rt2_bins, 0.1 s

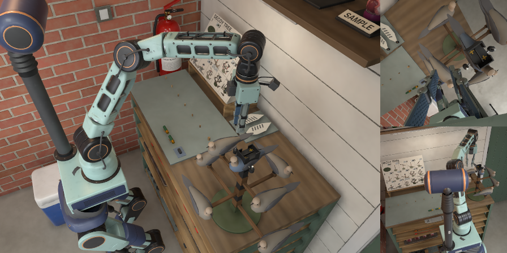R 480 -228 392, 0 0 -100, -33 -95 0, 30. Base. Camera 35 -785 1092, 30 63 -72, 90 -43 0

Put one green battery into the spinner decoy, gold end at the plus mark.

0 127 144 119 128 128 114 200 128 128 128
